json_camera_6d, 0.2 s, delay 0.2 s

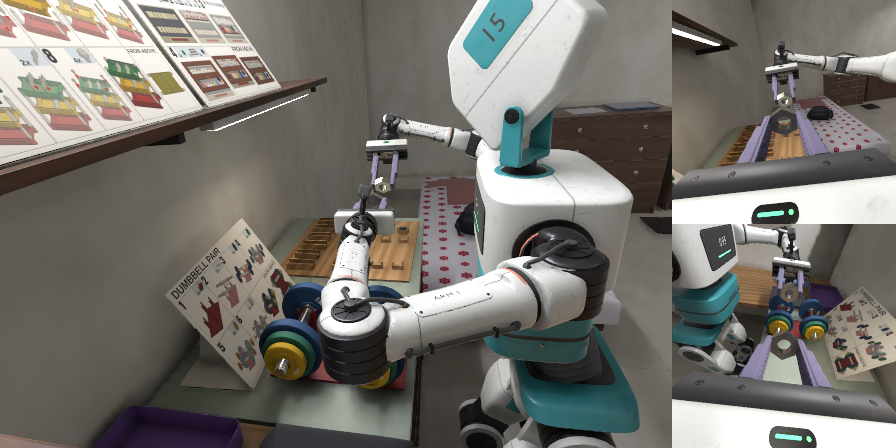R 141 -120 1159, -15 82 -55, -97 -1 26, 44. L 96 -53 996, 23 -34 91, 97 1 -24, 44. Base. Camera 695, -10 -91 -40
{"right": {"position": [0.141, -0.120, 1.159], "rotation": [-0.208, -0.575, -0.791, -0.966, -0.006, 0.258], "gripper": 0.044}, "left": {"position": [0.096, -0.053, 0.996], "rotation": [-0.075, -0.942, -0.327, 0.971, 0.006, -0.238], "gripper": 0.044}, "base": [0.000, 0.000, 0.000]}

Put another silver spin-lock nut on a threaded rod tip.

{"right": {"position": [0.145, -0.081, 1.176], "rotation": [-0.208, -0.576, -0.790, -0.966, -0.005, 0.259], "gripper": 0.030}, "left": {"position": [0.101, -0.015, 1.012], "rotation": [-0.076, -0.942, -0.328, 0.971, 0.004, -0.238], "gripper": 0.030}, "base": [0.000, 0.000, 0.000]}
